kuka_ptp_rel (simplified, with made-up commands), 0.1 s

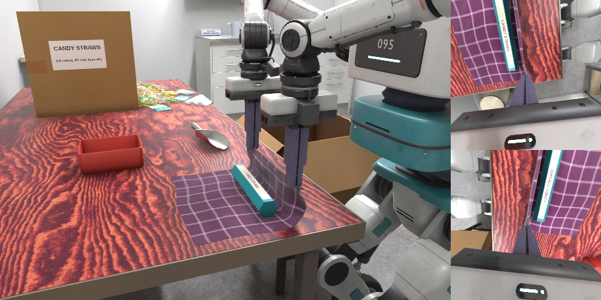R joints 122 28 -122 110 -67 67 -19, 412 -118 81, 0 0 -100, 100 -3 0, 2. L joints 119 29 -118 106 -68 71 -25, 425 119 88, -1 -1 -100, -100 4 1, 2. Torso joints 222. Camera 747 670 385, -30 -89 -35, -95 32 -1

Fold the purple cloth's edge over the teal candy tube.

R: PTP_REL {A1 -0.86, A2 -0.73, A3 -0.02, A4 -3.03, A5 0.45, A6 0.49, A7 -2.13}
R: GRIP(5.5)
L: PTP_REL {A1 -1.12, A2 -1.24, A3 0.16, A4 -3.81, A5 0.32, A6 0.62, A7 -2.29}
L: GRIP(0.5)
